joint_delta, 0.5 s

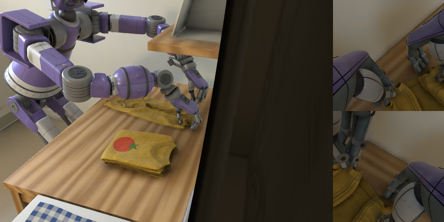R joints 106 23 -80 73 55 -57 50, 671 -27 18, -5 16 -99, 99 15 -3, 34, tips 15 22 124, 21 71 125, 4 72 125, -13 72 122. L joints 120 32 -97 79 71 -47 44, 666 70 58, -4 -15 -99, -97 26 0, 0, tips 18 -49 123, 22 -57 127, 6 -41 121, -13 -47 122. Torso joints 325. Base. Camera 940 -932 592, -32 81 -49, 92 39 3

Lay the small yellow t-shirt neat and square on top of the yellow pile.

R505495492506490479508491t500505500i500496500m500495500r500494500 L500500500499500500499500t502467480i497528487m499503498r500499500 B500500500
